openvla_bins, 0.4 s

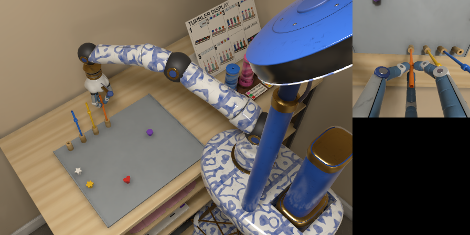R -300 -65 1407, 1 62 79, -98 17 -12, 11, tips 0 -12 147, 12 7 147, -12 7 147. Base. Camera 2084, -2 -62 -79

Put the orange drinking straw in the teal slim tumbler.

128 128 128 128 128 128 0 128 132 127 124 126 127 132 125 126 128 128 128
